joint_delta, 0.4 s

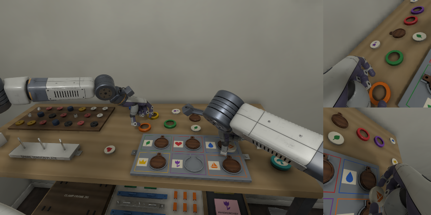R joints 86 62 -80 119 54 -91 72, 534 -296 49, -3 -10 -100, 95 -32 1, 22, tips 16 21 107, 17 72 108, 7 44 66, -10 41 59, -22 40 53. L joints 102 30 -106 88 88 -42 45, 635 28 40, -10 -24 -97, -92 38 0, 35, tips 15 -12 112, 15 -82 113, 6 -43 74, -10 -40 66, -22 -39 60. Torso joints 567. Base. Camera 80 -226 458, 82 26 -51, 26 -96 -7

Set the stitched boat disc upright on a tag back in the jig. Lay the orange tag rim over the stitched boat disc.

R510462483521523310772485t500503499i500497499m500500500r500500500l501500501 L493500489497476509530501t500500499i501500500m500500500r500500500l500500500 B500500500
